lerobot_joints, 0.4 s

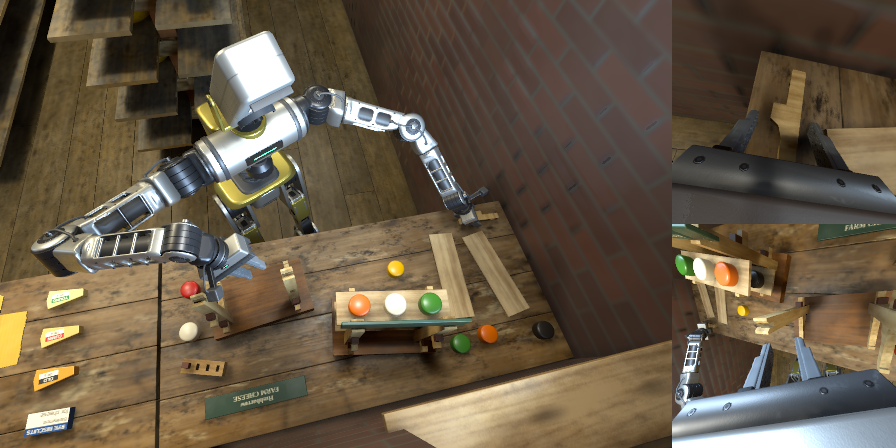R joints 133 67 -102 117 -59 80 65, 379 -199 374, 23 39 -89, -15 -89 -42, 31. L joints 77 49 -118 49 55 -45 93, 562 595 20, 33 60 -73, 87 -48 0, 70. Torso joints 446. Base. Camera 667 -215 1119, -32 29 -90, 61 79 4
{"right_j1.pos": 132.7, "right_j2.pos": 66.7, "right_j3.pos": -101.6, "right_j4.pos": 117.4, "right_j5.pos": -59.3, "right_j6.pos": 80.0, "right_j7.pos": 64.9, "right_grip.pos": 28, "left_j1.pos": 77.3, "left_j2.pos": 49.2, "left_j3.pos": -117.6, "left_j4.pos": 49.4, "left_j5.pos": 55.4, "left_j6.pos": -44.9, "left_j7.pos": 93.3, "left_grip.pos": 64, "t1.pos": 446.0, "forward.pos": 0.0, "left.pos": 0.0, "turn_left.pos": 0.0}

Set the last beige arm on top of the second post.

{"right_j1.pos": 132.7, "right_j2.pos": 66.7, "right_j3.pos": -101.6, "right_j4.pos": 117.4, "right_j5.pos": -59.3, "right_j6.pos": 80.0, "right_j7.pos": 64.9, "right_grip.pos": 28, "left_j1.pos": 76.6, "left_j2.pos": 48.7, "left_j3.pos": -117.4, "left_j4.pos": 47.9, "left_j5.pos": 55.8, "left_j6.pos": -44.1, "left_j7.pos": 92.8, "left_grip.pos": 64, "t1.pos": 446.0, "forward.pos": 0.1, "left.pos": -0.1, "turn_left.pos": 0.0}
